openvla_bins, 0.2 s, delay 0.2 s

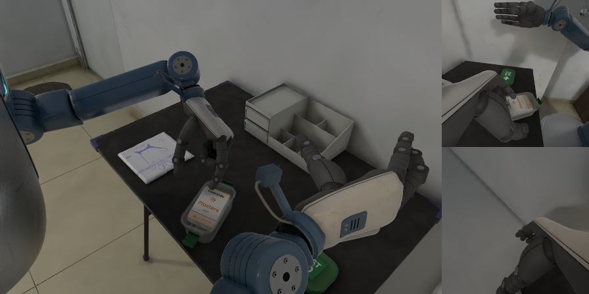R 219 -6 574, 20 -57 80, 97 3 -22, 136, tips 21 -15 175, 30 148 177, 6 149 178, -18 150 173, -40 147 146. L -61 72 862, -29 95 10, -89 -30 33, 50, tips 21 -17 177, 21 -115 178, 9 -62 105, -14 -57 94, -31 -55 84. Camera 1454, 0 -76 -65

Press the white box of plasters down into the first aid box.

128 128 128 128 128 128 255 128 128 128 128 128 128 128 128 128 128 128 128 128 128 128 138 134 137 128 128 128 92 128 128 128 128 128 128 128 128 128 128 128 128 128 128 128
